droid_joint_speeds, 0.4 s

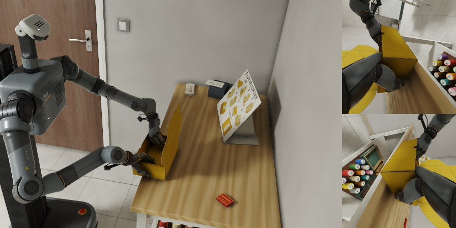R joints 19 45 -48 115 18 -39 -24, 574 -85 807, 68 -12 -73, 22 98 3, 7, tips 16 37 123, 25 61 123, 6 61 124, -14 62 121. L joints 19 46 -29 107 69 -45 -77, 607 145 803, 65 -8 -75, 8 100 -4, 8, tips 18 -33 123, 24 -57 122, 6 -58 123, -14 -59 121. Torso joints 602. Base. Camera 752 -1262 1870, -7 85 -53, 99 12 6

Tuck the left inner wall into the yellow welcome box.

[0.00, 0.01, 0.00, 0.00, 0.00, 0.00, 0.00, 1.00, 0.000, 0.000, 0.000, 0.000, 0.000, 0.000, 0.000, 0.000, 0.000, 0.000, 0.000, 0.000, -0.01, -0.01, 0.00, 0.00, -0.03, 0.02, 0.01, 1.00, 0.000, 0.000, 0.000, 0.000, -0.003, 0.000, 0.000, 0.000, 0.000, 0.000, 0.000, 0.000, -0.001, 0.000, 0.000, 0.000]
